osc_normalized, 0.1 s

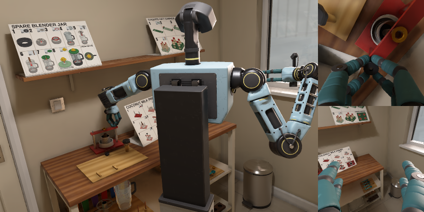R 341 -315 1341, 76 62 -20, 62 -78 -9, 112, tips 19 -66 131, 19 66 131, -19 66 131, -19 -66 131. L 335 668 1009, 0 0 -100, -10 100 0, 1, tips 19 8 132, 19 -9 132, -19 -10 132, -19 11 131. Base. Camera -948 -330 1588, 85 43 -29, 43 -90 -8

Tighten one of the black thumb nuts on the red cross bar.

[0.000, 0.000, 0.000, 0.000, 0.000, 0.000, -1.00, 0.000, 0.000, 0.000, 0.000, 0.000, 0.000, 0.000, 0.000, 0.000, 0.000, 0.000, 0.000, -0.001, 0.002, -0.003, -0.001, 0.000, -0.155, 0.99, 0.002, -0.001, -0.010, 0.000, 0.021, -0.008, 0.000, 0.014, -0.011, 0.000, -0.009, -0.010, 0.000, 0.000, 0.000]
